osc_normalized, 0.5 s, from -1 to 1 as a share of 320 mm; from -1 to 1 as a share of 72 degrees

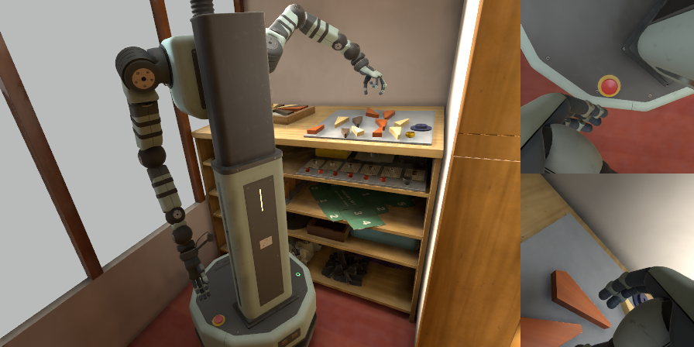R 14 -729 917, -1 -1 -100, -93 -36 1, 51, tips 13 7 104, 20 71 105, 6 71 105, -9 34 55. L -79 201 419, -92 0 -39, -39 -1 92, 81, tips 13 10 103, 18 -89 104, 3 -90 105, -11 -90 102. Base. Camera -821 359 1144, 80 -45 -40, -53 -84 -10

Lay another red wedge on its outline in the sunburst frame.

[-0.176, -0.076, -0.132, 0.008, 0.007, 0.112, -0.27, 0.000, 0.000, 0.000, 0.000, 0.000, 0.000, 0.000, 0.000, 0.000, 0.000, 0.000, 0.000, 0.000, 0.000, 0.000, 0.000, 0.000, 0.000, -1.00, 0.000, 0.000, 0.000, 0.000, 0.000, 0.000, 0.000, 0.000, 0.000, 0.000, 0.000, 0.000, 0.000, 0.000, 0.000]
